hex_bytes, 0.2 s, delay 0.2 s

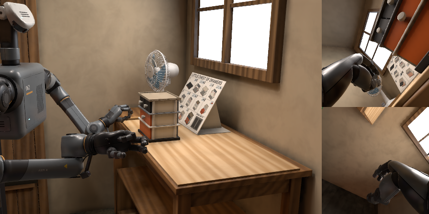R -75 324 917, 52 -12 -84, 83 -15 54, 50, tips 17 14 124, 27 80 125, 6 80 125, -13 40 67. L -164 429 1792, 63 22 74, -32 95 -1, 10, tips 17 -34 124, 25 -61 124, 6 -60 125, -14 -43 56. Base. Camera 1262, 0 21 98, 100 -1 0

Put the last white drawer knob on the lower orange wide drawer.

8008008008008008007AA8008008008008008008008008008008008009DE84C6DA8DD986787FFF800800800800800800800800800800800800800800800
